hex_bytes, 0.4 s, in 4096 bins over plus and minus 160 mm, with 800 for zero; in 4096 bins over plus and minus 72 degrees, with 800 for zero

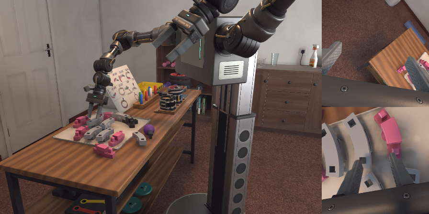R -365 493 1344, -19 89 -41, -91 0 42, 46. L 8 75 741, -74 66 -11, -33 -21 92, 110. Base. Camera 597, 0 31 95, 100 0 0

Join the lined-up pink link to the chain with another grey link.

9974328D08157F67D6955800800800800800800000800800800
